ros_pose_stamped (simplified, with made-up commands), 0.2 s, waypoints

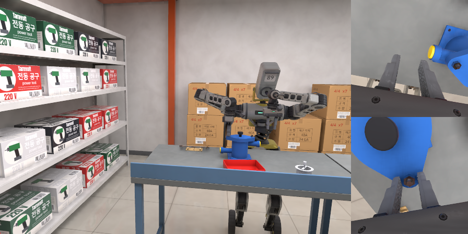R 384 -240 1001, 0 0 -100, 99 -12 0, 26. L 381 20 1057, 0 0 -100, 7 -100 0, 31. Base. Camera 2009 -240 1384, -96 -21 -17, -22 98 1
right_pose: {position: {x: 0.3836, y: -0.2404, z: 1.0010}, orientation: {x: 0.747, y: 0.665, z: 0.000, w: 0.001}}
right_gripper: {position: 0.0262}
left_pose: {position: {x: 0.3805, y: 0.0197, z: 1.0566}, orientation: {x: -0.999, y: -0.033, z: 0.002, w: 0.000}}
left_gripper: {position: 0.0310}
base: {forward: 0.0000, left: 0.0000, turn_left: 0.000}

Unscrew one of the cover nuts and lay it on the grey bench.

right_pose: {position: {x: 0.3841, y: -0.2405, z: 1.0006}, orientation: {x: 0.754, y: 0.657, z: 0.000, w: 0.000}}
left_pose: {position: {x: 0.3806, y: 0.0196, z: 1.0567}, orientation: {x: -0.999, y: -0.033, z: 0.002, w: 0.000}}
